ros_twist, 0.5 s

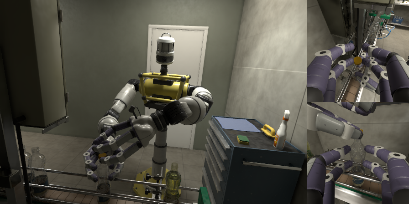R 1150 93 158, 84 53 -9, 53 -85 -1, 44, tips 30 -35 233, 29 34 233, -29 30 233, -29 -31 234. L 1162 98 270, 52 -73 -44, -81 -58 0, 24, tips 29 25 235, 29 -24 234, -29 -27 236, -29 27 236. Camera 1649 486 632, -91 -33 -25, -36 93 6

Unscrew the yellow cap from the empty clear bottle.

right_twist: {linear: {x: 0.000, y: 0.000, z: 0.000}, angular: {x: 0.00, y: 0.00, z: 0.00}}
right_gripper: {position: 0.029}
right_thumb: {thumb_x: 0.000, thumb_y: 0.000, thumb_z: 0.000}
right_index: {index_x: 0.000, index_y: 0.000, index_z: 0.002}
right_middle: {middle_x: 0.000, middle_y: 0.000, middle_z: 0.000}
right_ring: {ring_x: 0.000, ring_y: 0.000, ring_z: 0.000}
left_twist: {linear: {x: 0.002, y: 0.000, z: 0.001}, angular: {x: 0.01, y: -0.01, z: 0.55}}
left_gripper: {position: 0.024}
left_thumb: {thumb_x: 0.000, thumb_y: 0.000, thumb_z: 0.000}
left_index: {index_x: 0.000, index_y: 0.000, index_z: 0.000}
left_middle: {middle_x: 0.000, middle_y: 0.002, middle_z: -0.002}
left_ring: {ring_x: 0.000, ring_y: -0.003, ring_z: -0.004}
